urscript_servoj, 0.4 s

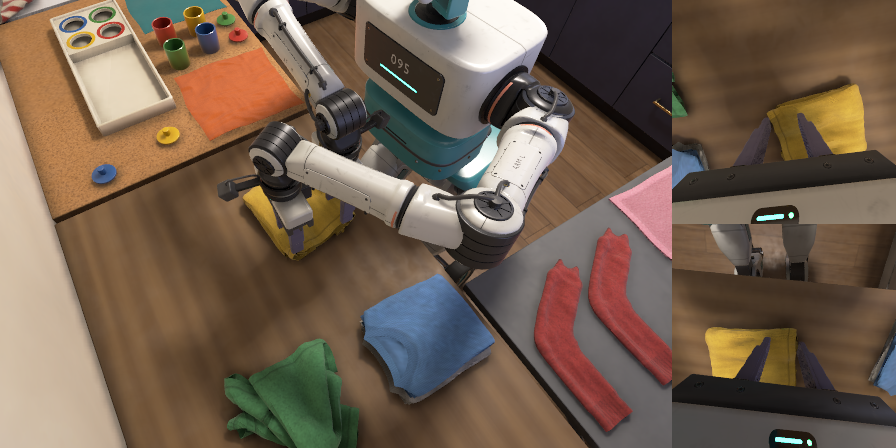R joints 122 -2 -107 93 123 -75 97, 352 70 60, -1 -3 -100, 19 98 -3, 51. L joints 104 23 -94 90 -76 89 57, 467 63 60, 0 -4 -100, -19 -98 4, 50. Torso joints 214. Base. Camera 663 452 808, -32 -40 -86, -78 63 -1
servoj([2.1252, -0.0398, -1.8616, 1.6291, 2.1386, -1.3053, 1.6857]) # right
rq_move(154) # right
servoj([1.8166, 0.3940, -1.6464, 1.5789, -1.3265, 1.5558, 0.9909]) # left
rq_move(155) # left
set_torso([0.214])
set_base([0.000, 0.000, 0.0000])

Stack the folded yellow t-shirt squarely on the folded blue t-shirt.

servoj([2.0893, -0.0440, -1.9016, 1.6605, 2.0961, -1.2685, 1.7124]) # right
servoj([1.7697, 0.3888, -1.6661, 1.5958, -1.3658, 1.5017, 0.9942]) # left
set_base([0.000, 0.000, 0.0002])
